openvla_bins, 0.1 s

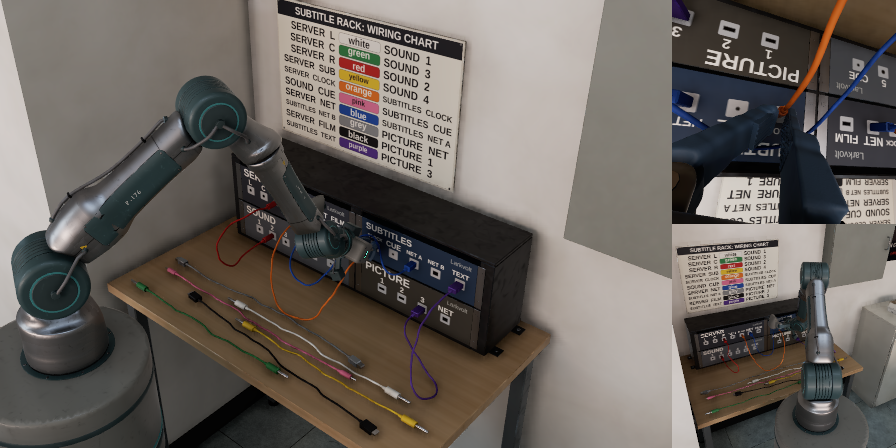R 72 51 1821, 44 7 89, -80 -42 43, 10. Base. Camera 1170, -1 -85 -52

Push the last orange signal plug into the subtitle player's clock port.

129 127 129 128 128 128 21 128 128 128
